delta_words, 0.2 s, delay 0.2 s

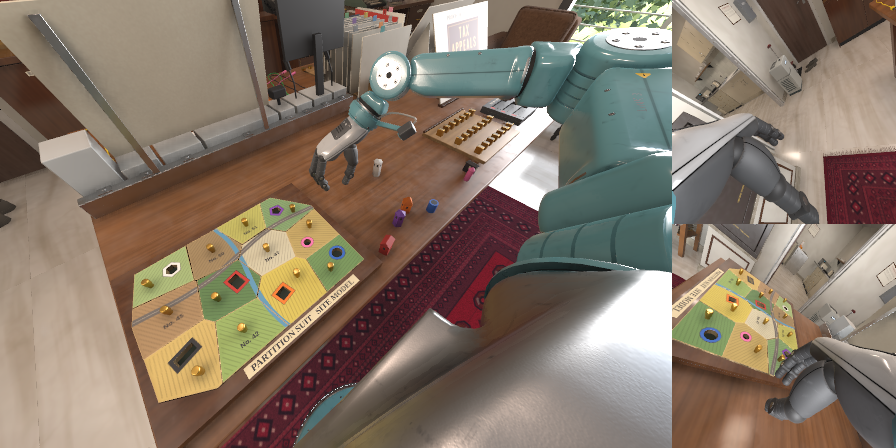R -1 342 395, 0 100 0, -96 0 -27, 31, tips 15 24 125, 24 70 125, 6 70 126. L -390 128 -451, 0 100 0, 98 0 -21, 96, tips 15 12 123, 21 -106 124, 4 -106 125. Base. Head -39 52. Camera 437, 0 78 62, 100 0 0

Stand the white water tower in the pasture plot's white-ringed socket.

R right 75 down 1 away 87 cw 10 open 1t500500500i500500500m500500500 L right 0 B500500500
